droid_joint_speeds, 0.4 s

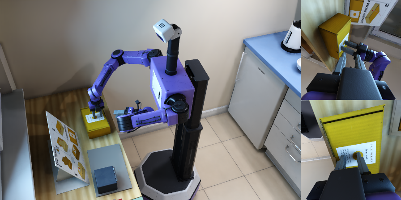R joints 67 44 95 101 -78 -99 -11, 486 -163 88, 1 0 -100, 99 14 1, 36. L joints 84 -2 47 121 -52 123 1, 367 -83 150, 89 -40 -22, 26 4 97, 30. Torso joints 760. Base. Camera 540 1340 1629, -20 -70 -69, -97 24 3

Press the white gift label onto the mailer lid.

[0.44, 0.09, 0.06, 0.36, 0.62, -0.48, 0.47, 0.37, 0.00, 0.00, 0.00, 0.01, 0.00, 0.00, 0.00, 0.68, -0.002, 0.000, 0.000, 0.000]
